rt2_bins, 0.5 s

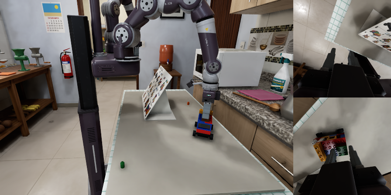R 369 -426 941, 0 -1 -100, -66 -75 0, 40. L 266 361 1139, 0 0 -100, -2 -100 0, 40. Base. Camera -119 -949 1262, 32 88 -34, 94 -34 1

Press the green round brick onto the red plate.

0 125 127 141 128 128 128 147 128 128 128 128 128 128 147 128 128 128
